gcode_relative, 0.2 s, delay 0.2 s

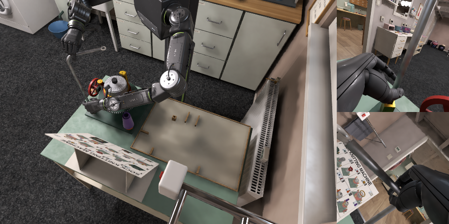R 562 131 402, 46 34 -82, 43 72 54, 0, tips 7 37 101, 15 46 103, 5 38 53, -8 36 47, -18 35 43. L 589 124 129, 5 -85 -53, -100 -1 -8, 11, tips 14 -22 105, 14 -54 106, 6 -37 54, -9 -36 48, -18 -35 43. Base. Camera 644 853 981, -35 -43 -83, -81 59 4

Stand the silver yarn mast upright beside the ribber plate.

T1 G91 G1 X0.0 Y0.0 Z0.0 A0.0 B0.0 C0.0 S27.7
T1 M100 (thumb) 0.5 -1.9 0.0
T1 M100 (middle) 0.0 0.2 1.0
T1 M100 (ring) 0.1 0.0 1.1
T2 G91 G1 X0.0 Y0.0 Z0.0 A0.0 B0.0 C0.0 S30.6
T2 M100 (thumb) 0.4 -1.5 0.1
T2 M100 (middle) 0.0 0.0 2.5
T2 M100 (ring) 0.0 0.0 1.4
T2 M100 (little) 0.9 0.9 3.4
